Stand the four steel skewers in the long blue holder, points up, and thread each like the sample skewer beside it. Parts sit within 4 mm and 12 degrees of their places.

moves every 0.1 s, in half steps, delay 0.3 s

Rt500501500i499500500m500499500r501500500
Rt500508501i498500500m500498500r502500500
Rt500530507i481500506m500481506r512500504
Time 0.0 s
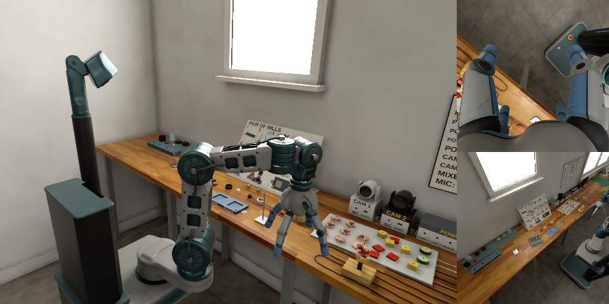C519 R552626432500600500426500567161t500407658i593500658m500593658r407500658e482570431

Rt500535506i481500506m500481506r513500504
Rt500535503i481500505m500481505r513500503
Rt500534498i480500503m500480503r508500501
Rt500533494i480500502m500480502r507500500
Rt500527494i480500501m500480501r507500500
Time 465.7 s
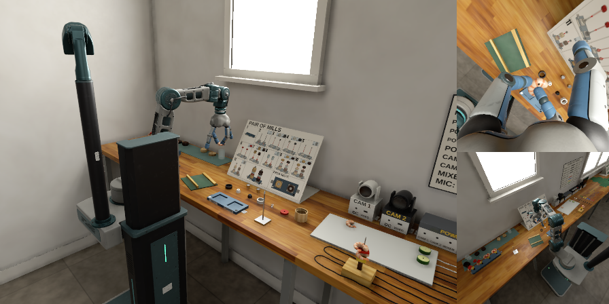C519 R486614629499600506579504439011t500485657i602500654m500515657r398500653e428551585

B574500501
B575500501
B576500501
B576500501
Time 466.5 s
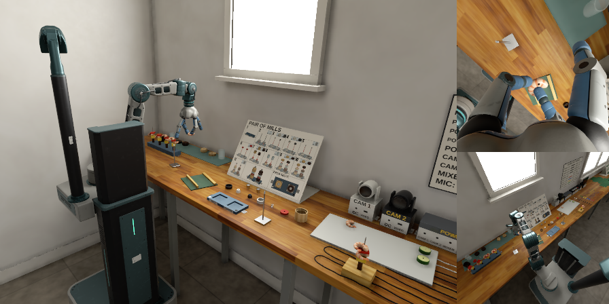C519 R436614678499600506579504439011t500485657i602500654m500515657r398500653e381551631

B572500501
B571500501
B569500501
B567500501
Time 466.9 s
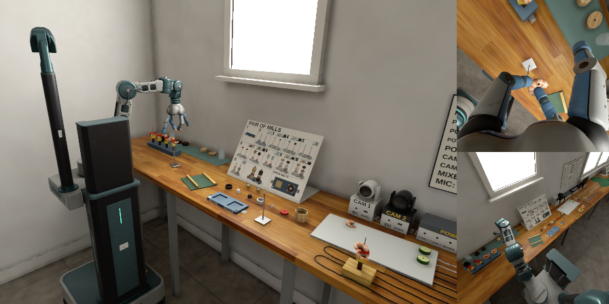C519 R416614698499600506579504439011t500485657i602500654m500515657r398500653e358551653

B564500501
B562500501
B559500501
B556500501
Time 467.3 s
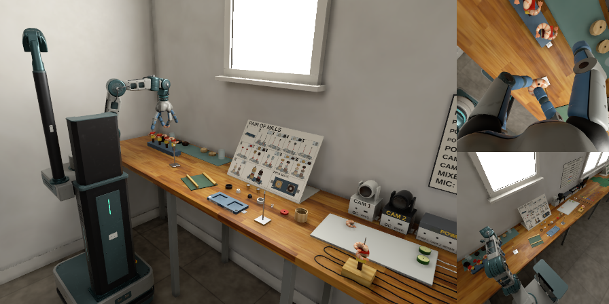C519 R394614719499600505580504440011t500485657i602500654m500515657r398500653e337551674

B553500501
B550500501
B547500500
B543500500
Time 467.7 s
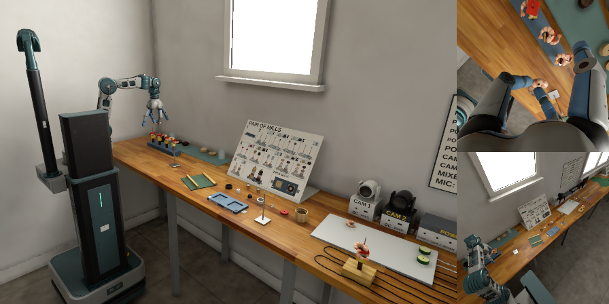C519 R376614736499600505580504440011t500485657i602500654m500515657r398500653e319551691

B539500500
B535500501
B531500501
B527500501
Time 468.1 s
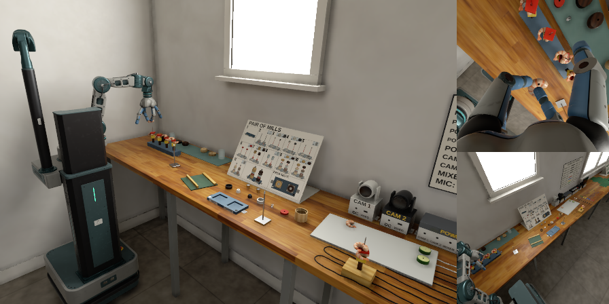C519 R361614751499600505580504440011t500485657i602500654m500515657r398500653e305551704

B522500500
B518500500
B513500500
B509500500
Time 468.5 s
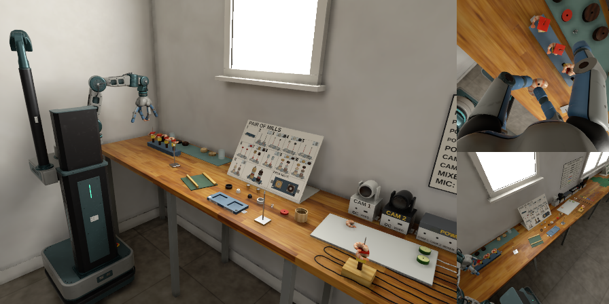C519 R353614758499600505580504440011t500485657i602500654m500515657r398500653e296551713

B505500500
hold
hold
R501500503
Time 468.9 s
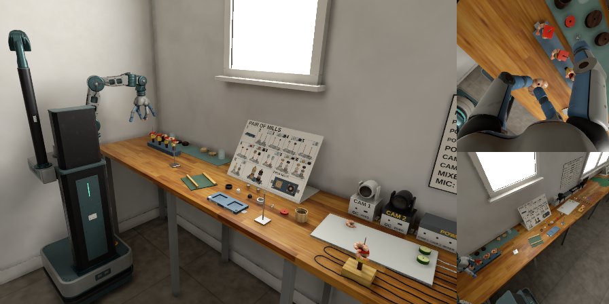C519 R350614761499600505580504440011t500485657i602500654m500515657r398500653e293551716

R504508514494498498500
R506516527488494498500
R506524542490482497500
R511530552496468499500
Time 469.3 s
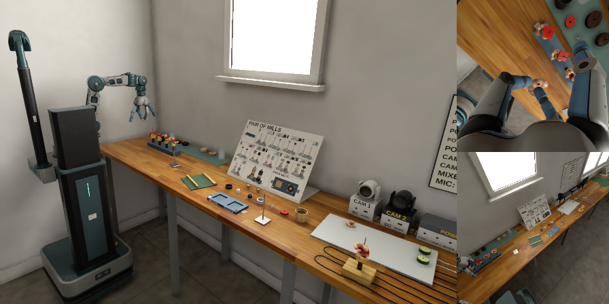C519 R351615762499600503580502441011t500485657i601500654m500515657r398500653e293551717

R514534557501462498500
R515536559501462498500
R512532554501464498500
R510528547500466500500
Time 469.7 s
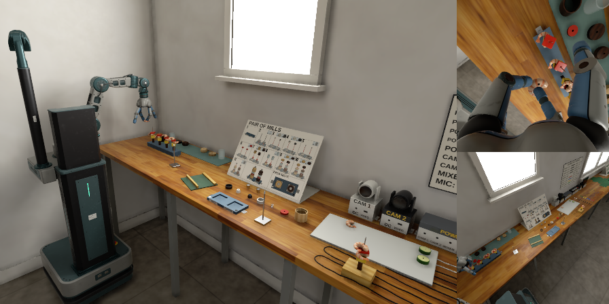C519 R353621771499600500590500456011t500485657i602500654m500515657r398500653e298554725

R511524539500474500500
R509518530501480498500
R504512520503486499500
R502508513502490501500
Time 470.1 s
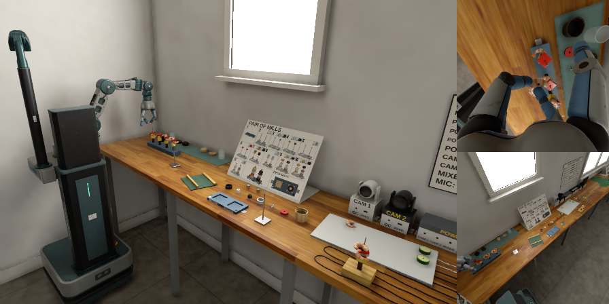C519 R356627782500600499598500480011t500485657i602500654m500515657r398500653e303559733

hold
hold
hold
hold
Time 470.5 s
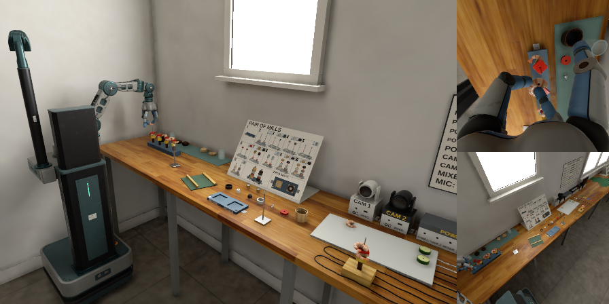C519 R356629785500600500599500486011t500485657i602500654m500515657r398500653e305560735

hold
hold
hold
hold
R497500501
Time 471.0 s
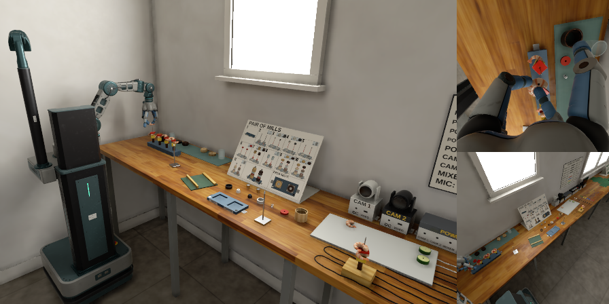C519 R356629785500600500599500486011t500485657i602500654m500515657r398500653e305560735

hold
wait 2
R501506509504500493500
R503516516507500490500
R502520515505500491500
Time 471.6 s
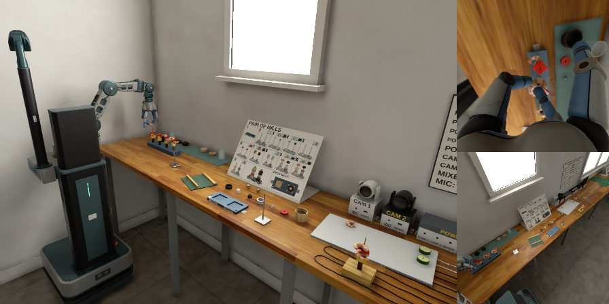C519 R356629785500600500599500486011t500485657i602500654m500515657r398500653e304560735

R502522507
R501526503
R500530500
R501540498
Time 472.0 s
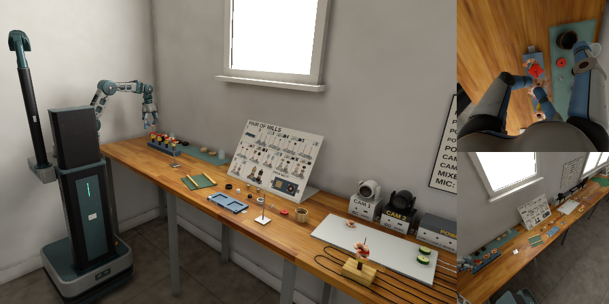C519 R357633787505600503599496486011t500485657i602500654m500515657r398500653e302559735

R501546498
R501538498
R500524500
R500512500
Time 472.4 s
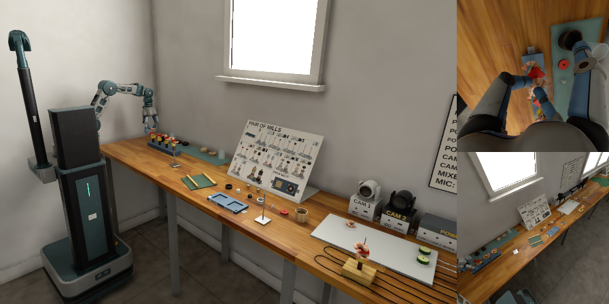C519 R357642787505600503599496486011t500485657i602500654m500515657r398500653e303560736

hold
R501500498
hold
hold
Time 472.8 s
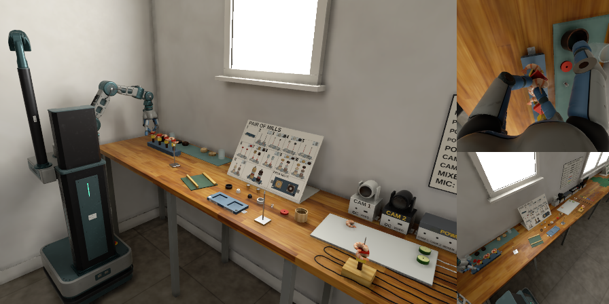C519 R357644787505600504599495486011t500486657i602500654m500515657r398500653e304561736

hold
Rt500502499m500496498
Rt500501500m500499500
Rt500498500m500502500
Rt500497500m500504500
hold
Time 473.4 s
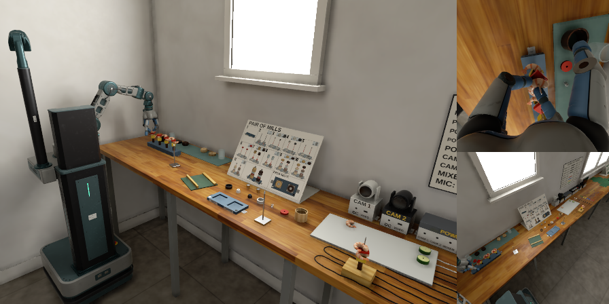C519 R357644787505600504599495486012t500485657i602500654m500515657r398500653e304561736

Rt500498500
hold
hold
R500490500
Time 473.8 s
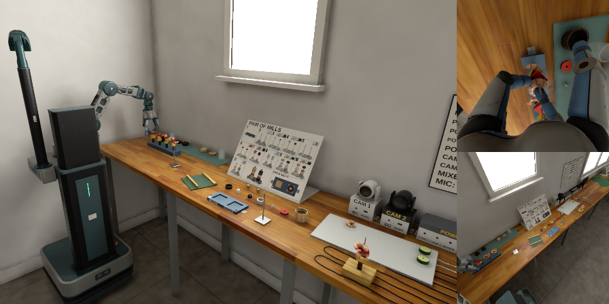C519 R357644787505600503599495486017t500482657i602500654m500519657r398500653e304561736

R499468497
R493444487502498501500
R482428465i503500499r497500499
R472424441503500503500t500499500i512500493r489500494e467464437
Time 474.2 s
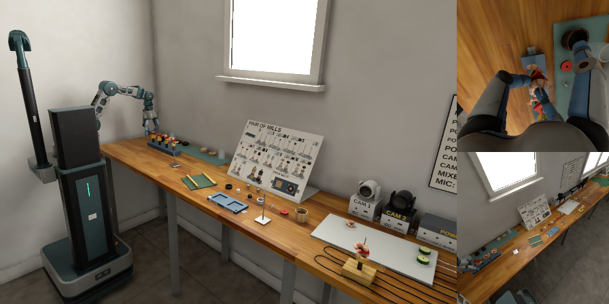C519 R357642787505600503599495486019t500482657i602500654m500519657r398500653e303560736

R463430423503500505500i516500490r487500492
R463438417503498505500i514500490r486500490
R463448423503498505500i511500491r488500491
R466456435i507500494r491500493
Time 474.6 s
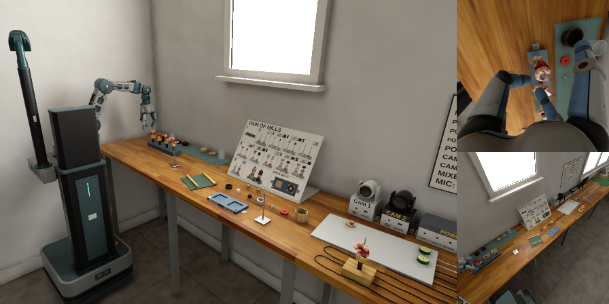C519 R353629779504600506599496487019t500481657i608500650m500519657r392500650e296553724

R475464446501500504500i505500495r494500495
R481474460501500504500i503500497
R488484473
R492492485r499500499
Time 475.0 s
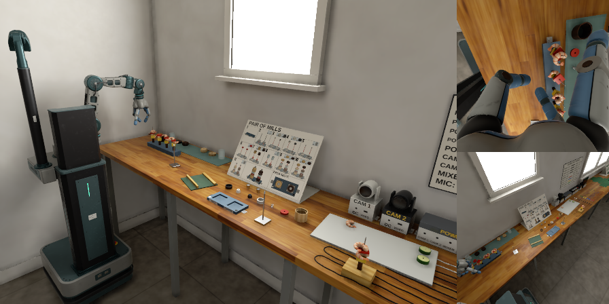C519 R345617763502600508599499488020t500481657i622500640m500519657r378500640e287550713

R496496492
hold
hold
hold
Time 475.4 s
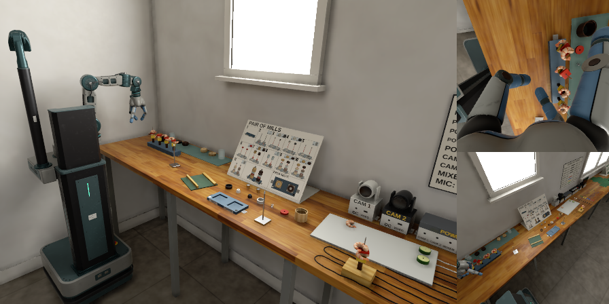C519 R343615759501600508599500488020t500481657i623500638m500519657r376500638e286549710

hold
B499500500
B496500500
B492500500
B488500500
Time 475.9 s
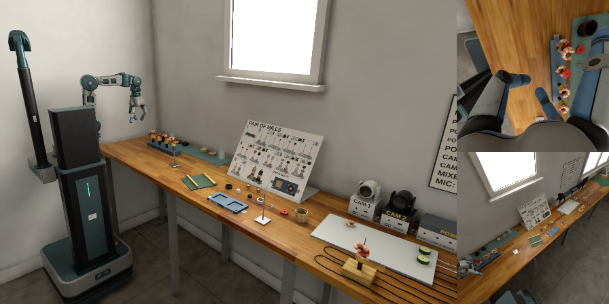C519 R343615759501600508599500488020t500481657i624500638m500519657r376500638e286549710

B484500500
B481500500
B477500499
B474500499
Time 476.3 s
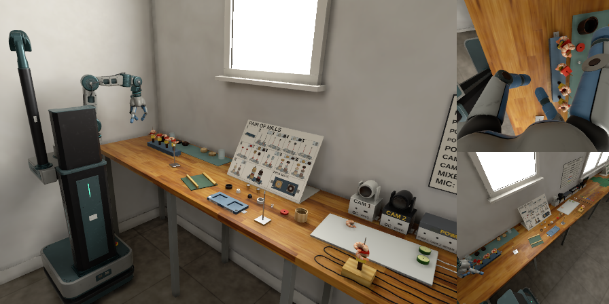C519 R346615756501600508599500488020t500481657i624500638m500519657r376500638e289549707

B471500499
B467500499
B464500499
B461500499
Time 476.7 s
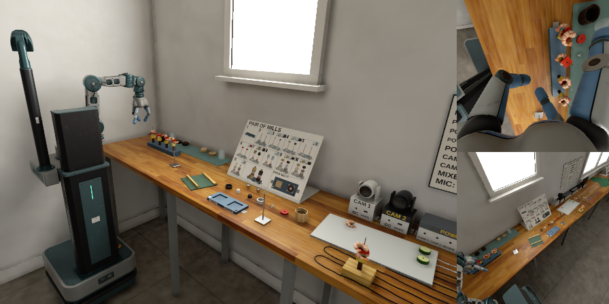C519 R355615747501600508599500487020t500481657i624500638m500519657r376500638e297549699

B458500499
B454500499
B452500498
B449500498
